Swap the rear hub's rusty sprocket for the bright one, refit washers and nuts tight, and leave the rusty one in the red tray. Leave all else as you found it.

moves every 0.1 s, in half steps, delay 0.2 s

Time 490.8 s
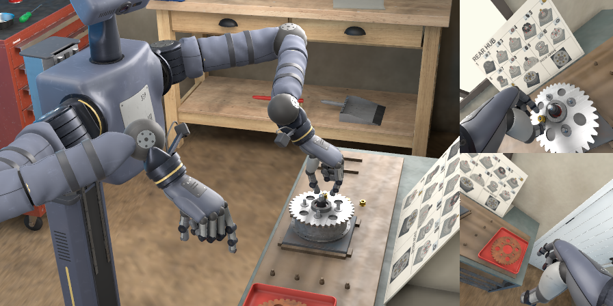C528 R484680502500600500591500458056t515499625i515595626m506544574r490540565l478539559e386649485 L549712593500600500404500528010t515471624i515435626m507457574r490460566l479461559e534649680

hold
hold
L501506502500502500500t500496500i501506500
L501512502
Lt500496500i501506500
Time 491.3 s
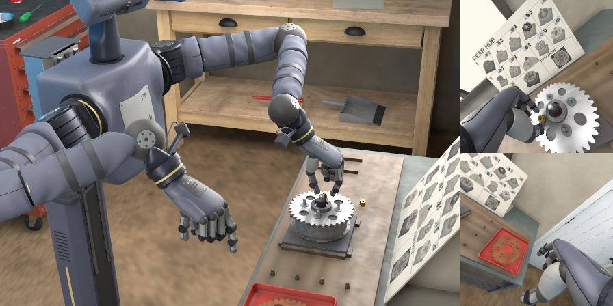C528 R484680502500600500591500458056t515499625i515595626m506544574r490540565l478539559e386649485 L549713594500600500404500528010t515471624i515435626m507457574r490460566l479461559e534650680

L500504500t500496500i501506500
L498502501500502500500i501506500
L498500501500504500500t500495499i500507498
L498500501500514500500t502483493i503519491m500500497r500499498l500500498
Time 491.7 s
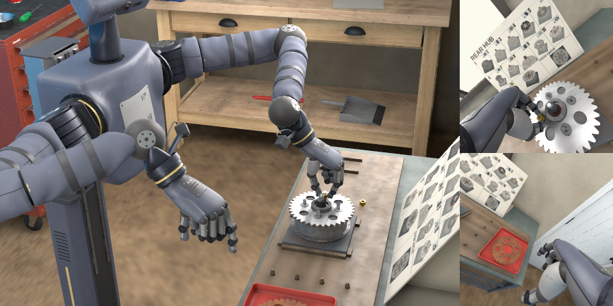C528 R484680502500600500591500458056t515499625i515595626m506544574r490540565l478539559e386649485 L549714594500600500404500529003t515467624i516442626m506457574r490460566l479461559e534651681

L498500501500528500500t504471487i506530483r500500497
L498500501498544501500t504468484i507533481m500500497l501500497
L498498501498558501500m500500497r500500497e489496541
L498498501500564500500t502469485m500500497r500500497l501499498
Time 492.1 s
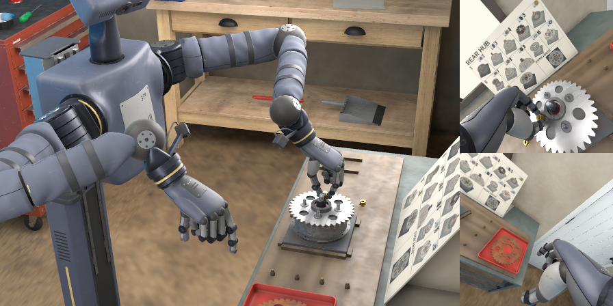C528 R484680502500600500591500458056t515499625i515595626m506544574r490540565l478539559e386649485 L549715594500600500412500548000t517465624i516443625m507456571r490460564l479461557e533651686

L497498499500562500500t500469485m500500497l500500498
L497498499498550501500i507533482m500500497r500500497l500500498
L497498499498536501500
L497498499498520501500t497470485m500500497r500499497l500499498
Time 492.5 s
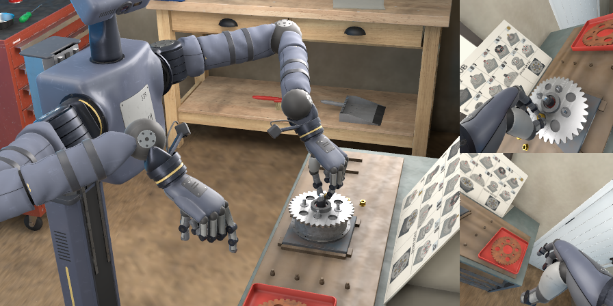C528 R484680502500600500591500458056t515499625i515595626m506544574r490540565l478539559e386649485 L549715594500600501437499578000t520464623i516443625m507456568r490460561l479460555e531650693

hold
Lt495470485m500500497r500499498l500499498
hold
Lt496477490i505526487r500499499
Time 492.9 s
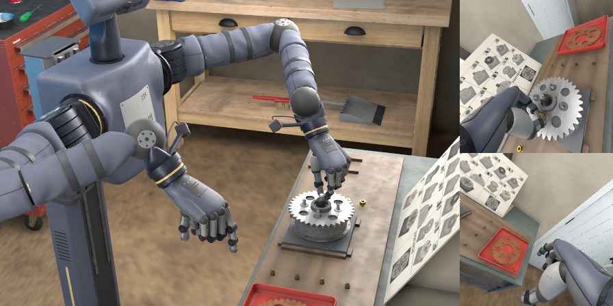C528 R484680502500600500591500458056t515499625i515595626m506544574r490540565l478539559e386649485 L549715594500600500447500585000t521464623i516443625m507456565r490459558l478459553e530651694

L497492499t498492498i502509497m500500501r500500501
L497486499t500501500i500499500l500500501
L497486497t500502500i500498500
L497490499500496500500t500503499i499498499
